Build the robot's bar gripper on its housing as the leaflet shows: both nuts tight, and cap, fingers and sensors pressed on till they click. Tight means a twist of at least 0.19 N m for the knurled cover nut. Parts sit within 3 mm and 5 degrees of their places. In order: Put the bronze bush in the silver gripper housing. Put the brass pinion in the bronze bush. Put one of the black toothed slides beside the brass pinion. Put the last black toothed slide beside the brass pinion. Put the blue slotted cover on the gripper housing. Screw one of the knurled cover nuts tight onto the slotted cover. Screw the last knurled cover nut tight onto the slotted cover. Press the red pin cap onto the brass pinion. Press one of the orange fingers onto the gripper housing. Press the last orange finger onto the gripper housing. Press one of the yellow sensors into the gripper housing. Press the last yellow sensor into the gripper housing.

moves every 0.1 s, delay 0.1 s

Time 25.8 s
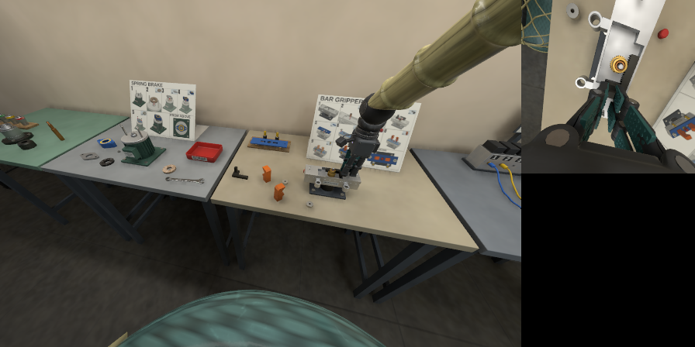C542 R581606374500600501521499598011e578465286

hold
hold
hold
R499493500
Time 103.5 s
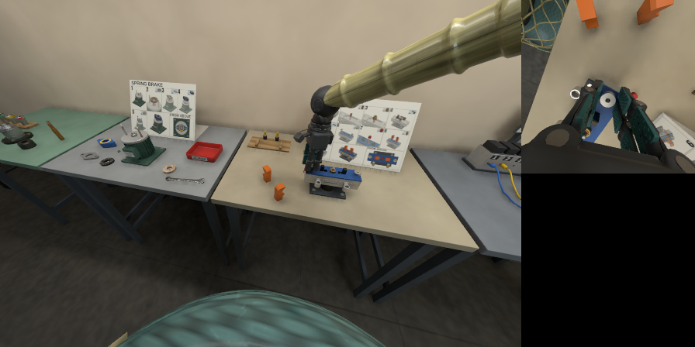C542 R547604382500600500490500600029e606483298

R501501500500447500500e531526507
R499500500500447500500
R499500500500447500500e526527507
R500500500500447500500
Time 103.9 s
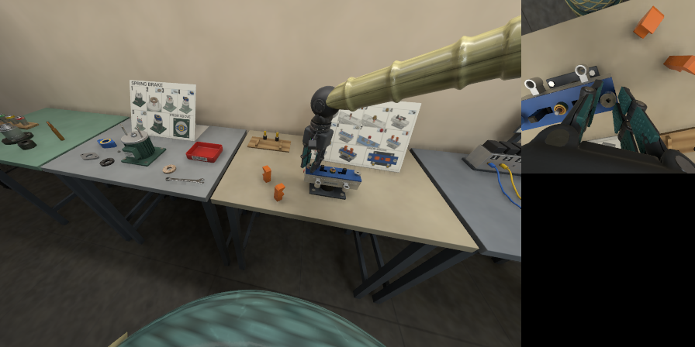C542 R547604382500600500422500562029e619494300

R500501500500447500500e520525507
R499500500500448499500e519525507
R499500500500447499500
R500501500500447500500e515522505
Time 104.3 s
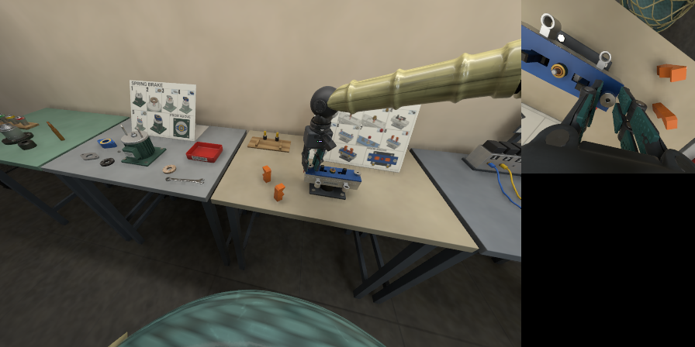C542 R547605382500600500401500487029e628505303

R500500500500447500500
R500500500499447500500e512522505
R499500500500447500500
R499501500500447500500e511520504
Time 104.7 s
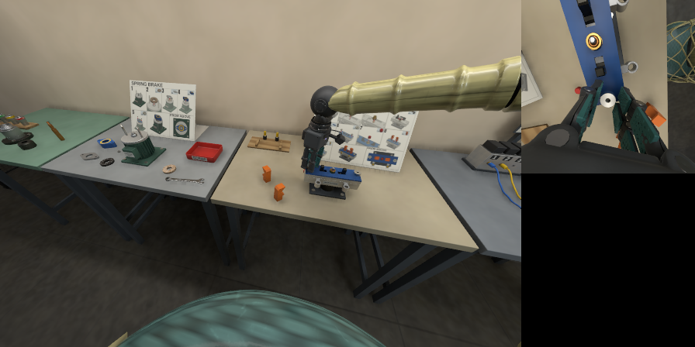C542 R547604382500600499441499420029e634514305

R500500500500447500500
R499500500500447500500e508519505
R499500500500447500500
R500501500500447500500e507518504
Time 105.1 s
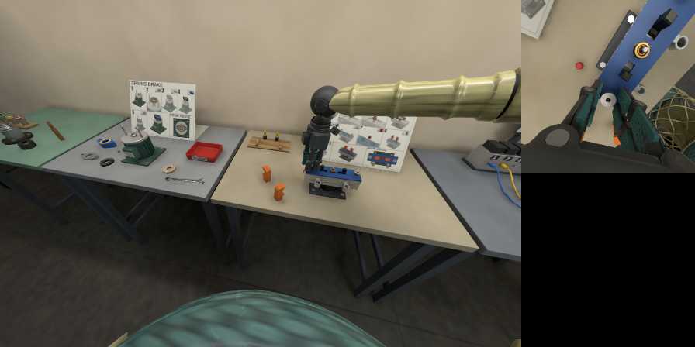C542 R547604382499600500517500401029e638522307

R500500500500447500500e507518504
R500500500500447500500
R499500500500447500500e505515503
R499500500500447500500
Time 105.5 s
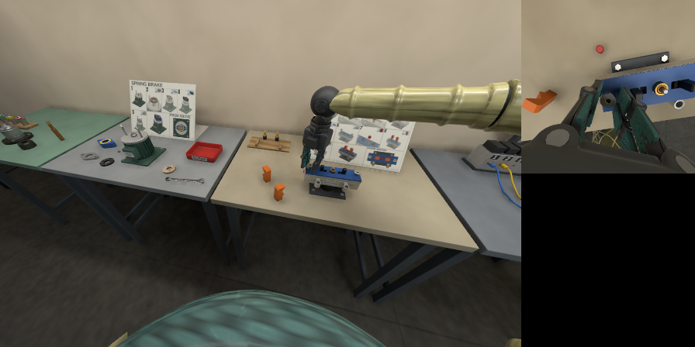C542 R547604382499600500583500444029e641529308

R500501500500447500500e505515503
R500500500500448500500e505515503
R499500500500449500500
R499500500500461500500e502511503
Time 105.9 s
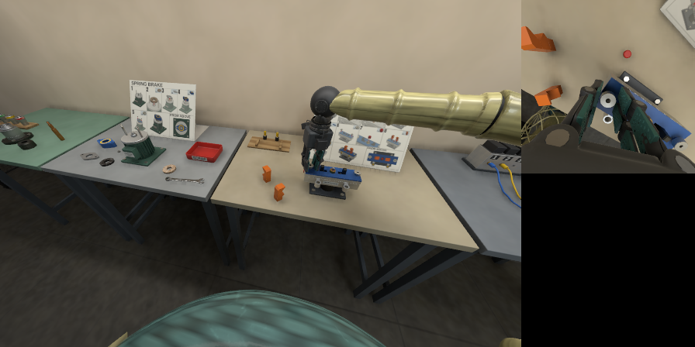C542 R547605382499600499598501520029e643535310

R500500500500481500500
R500500500
hold
hold
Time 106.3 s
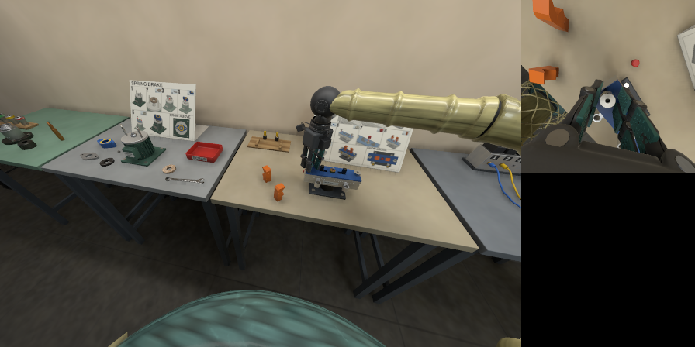C542 R547605382499600499590501545029e644538310

hold
R500500500500500500471
hold
hold
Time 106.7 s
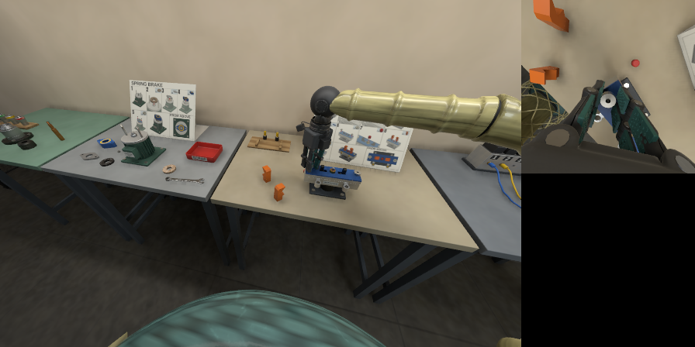C542 R547605382500600499590501545022e644538310

hold
R499500500500503500500
R499500500500521500500
R499500500500541500500e497490498
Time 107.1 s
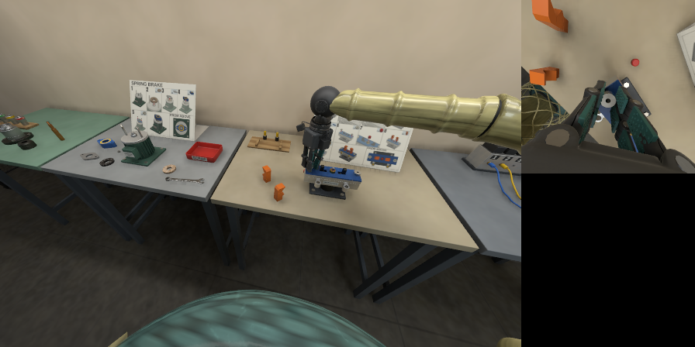C542 R547605382499600499592501539021e643538310

R499500500500549500500
R499500500500551500500e497488497
R499500500500551500500
R499500500500552500500e496487497
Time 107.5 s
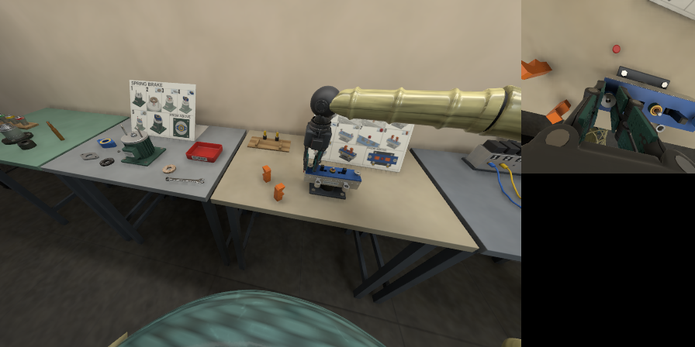C542 R547604382499600500594500467021e642533309

R499500500500553500500
R499500500500553500500e495485497
R499500500500553500500e495486497
R499500500500553500500e494485497
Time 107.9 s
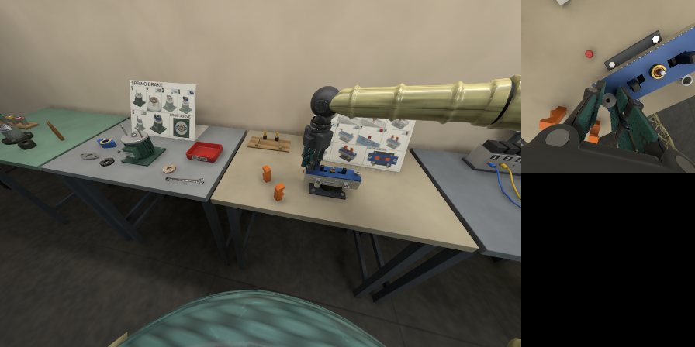C542 R547605382499600500543500409021e640526308

R499500500500553500500
R499500500500553500500e492482496
R499500500500553500500e492484496
R499500500500553500500
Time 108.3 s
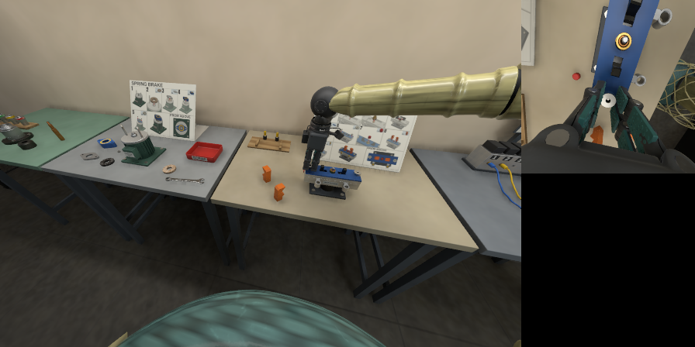C542 R547605382499600500464500407021e637519306

R499500500500553500500e489481496
R499500500500553500500
R500500500500554500500e488480496
R500499500500553500500
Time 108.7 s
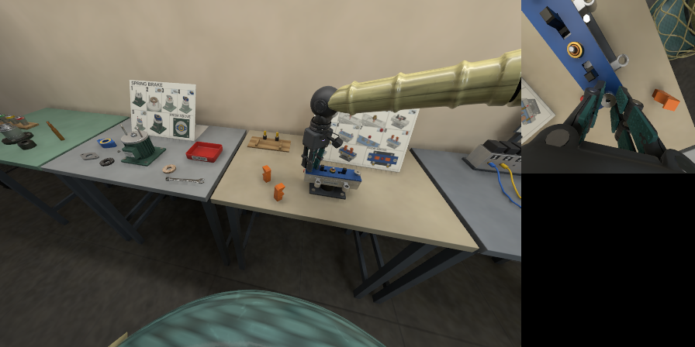C542 R547605382500600500408500461021e632510304

R500499500500553500500e485478495
R499499500500553500500
R499499500500553500500e481477494
R500499500500553500500
